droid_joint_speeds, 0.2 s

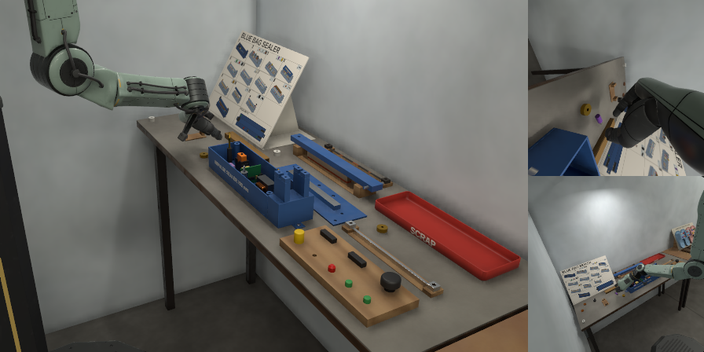R joints -9 -5 81 56 -46 -135, 526 194 65, 70 10 -71, -14 99 0, 15, tips 19 32 149, 20 80 150, 8 52 90, -13 49 79. Torso joints 836. Base. Camera -225 -1154 671, 51 74 -43, 83 -56 2

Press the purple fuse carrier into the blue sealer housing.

[0.00, 0.01, -0.01, 0.00, 0.00, 0.00, 0.87, 0.000, 0.000, 0.000, 0.000, 0.000, 0.000, 0.000, 0.000, 0.000, 0.000, 0.000, 0.000, 0.000, 0.000, 0.000, 0.00]
